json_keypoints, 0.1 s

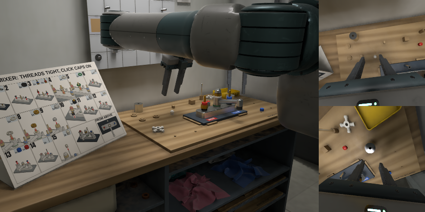R 650 -341 86, -15 12 -98, -59 -80 -1, 55. L 696 12 123, 31 1 -95, 5 -100 0, 55. Base. Camera -225 639 398, 81 -50 -29, -53 -85 0
{"right": {"points": [667.3, -355.3, 204.0, 672.3, -311.2, 86.3, 627.6, -371.8, 85.8]}, "left": {"points": [658.6, 10.0, 237.0, 698.2, -25.8, 123.2, 694.3, 49.4, 123.0]}, "base": [0.0, 0.0, 0.000]}

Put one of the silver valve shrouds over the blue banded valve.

{"right": {"points": [698.4, -360.2, 202.3, 714.9, -327.0, 82.1, 680.2, -393.9, 82.5]}, "left": {"points": [710.6, 52.7, 219.4, 759.8, 17.9, 109.0, 755.8, 93.1, 109.2]}, "base": [0.1, 0.0, 0.000]}
